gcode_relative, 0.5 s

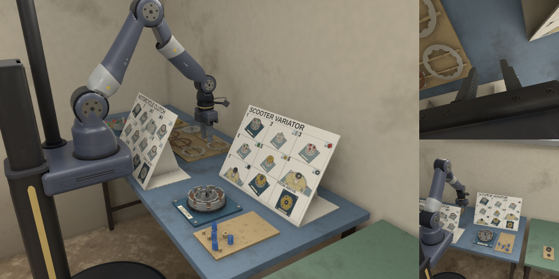R 492 -35 126, 0 -1 -100, -1 -100 1, 40. Base. Camera -159 -1182 639, 47 80 -37, 86 -51 -2

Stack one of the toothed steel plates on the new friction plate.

G91 G1 X5.6 Y103.3 Z-32.3 A-0.1 B-0.1 C-5.4 S40.1
